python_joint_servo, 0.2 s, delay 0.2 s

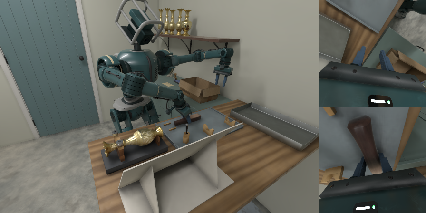R joints 95 8 -114 103 -103 41 26, 382 112 861, 11 44 -89, -97 24 0, 38. L joints 109 79 -95 102 97 -103 -62, 401 429 1036, -1 0 -100, -100 -8 1, 42. Torso joints 377. Base. Camera 861 -568 1379, -65 60 -46, 67 74 2
right.servo_j([1.655, 0.139, -1.997, 1.801, -1.806, 0.713, 0.460])
right.gripper.move(0.038)
left.servo_j([1.900, 1.374, -1.656, 1.780, 1.689, -1.796, -1.076])
left.gripper.move(0.042)
torso.move(0.377)
base.move(0.000, 0.000, 0.000)

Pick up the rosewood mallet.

right.servo_j([1.765, 0.206, -1.947, 1.891, -1.708, 0.760, 0.433])
right.gripper.move(0.001)
left.servo_j([1.900, 1.374, -1.656, 1.782, 1.688, -1.795, -1.074])
